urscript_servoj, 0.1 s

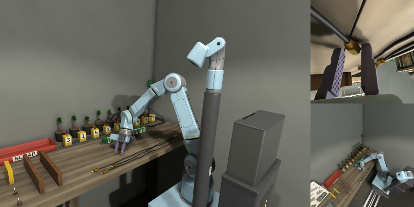R joints 11 24 32 117 6 57 -130, 424 193 16, -25 43 -87, -87 -50 0, 24. Torso joints 326. Base. Camera -342 725 510, 68 -69 -23, -70 -71 5
servoj([0.1849, 0.4248, 0.5668, 2.0479, 0.1115, 1.0034, -2.2776])
rq_move(169)
set_torso([0.326])
set_base([0.000, 0.000, 0.0000])

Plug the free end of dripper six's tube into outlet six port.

servoj([0.2223, 0.3972, 0.5689, 2.0250, 0.0828, 1.0760, -2.3095])
set_base([0.000, 0.000, 0.0004])
